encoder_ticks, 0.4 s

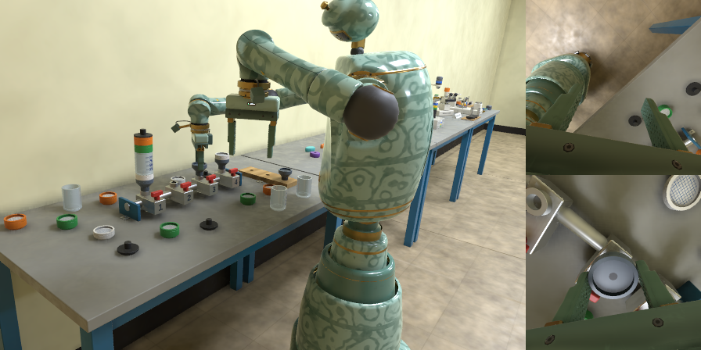R joints 80 17 -76 65 -145 109 167, 589 -122 115, -1 0 -100, 40 -92 0, 55. L joints 98 92 -69 131 -125 133 83, 319 397 318, 0 0 -100, 100 3 0, 74. Torso joints 294. Base. Camera 180 1270 542, 12 -95 -30, -99 -14 5
2954,2243,1186,2782,396,3287,3944,55,3165,3099,1268,3538,621,3567,2989,74,294,0,0,2048

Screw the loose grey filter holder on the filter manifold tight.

2954,2240,1186,2773,401,3287,3937,68,3166,3099,1268,3539,621,3567,2989,74,294,0,0,2048
